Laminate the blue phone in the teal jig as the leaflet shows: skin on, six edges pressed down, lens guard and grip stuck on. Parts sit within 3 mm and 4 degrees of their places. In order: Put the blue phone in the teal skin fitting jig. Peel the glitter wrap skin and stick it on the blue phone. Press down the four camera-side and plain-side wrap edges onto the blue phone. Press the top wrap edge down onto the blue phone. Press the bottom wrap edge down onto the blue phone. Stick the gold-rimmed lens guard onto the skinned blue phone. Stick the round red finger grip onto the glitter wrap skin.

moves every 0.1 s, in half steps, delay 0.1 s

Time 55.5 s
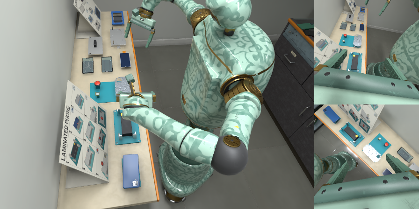C551 R483676488474587459408490537110e537644570 L490671395490558581599498514110e552621309

R470602489475476494500 L486598451498460500500e535550472
R471602491477476494500 L487598449498460500500e530544479
R471604493480476497500 L487598449498460500500
R473604493484474499500 L486596451498460500500
R473604491486474502500 L488592451498460500500
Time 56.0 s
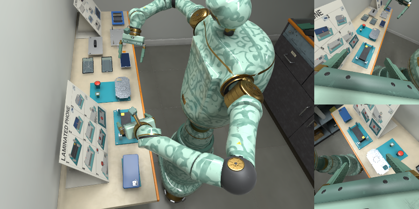C551 R475703485491578438401501515110e534653568 L487697382462559571587498549110e559633304

R477588494487478502500 L491574460498466500500
R484564497492484501500 L492546474498476500500
R490548498494488501500e489538484 L495528485498482500500
R490544496494490501500 L496520487500482500500
R489548496494488499500 L496520487500482500500
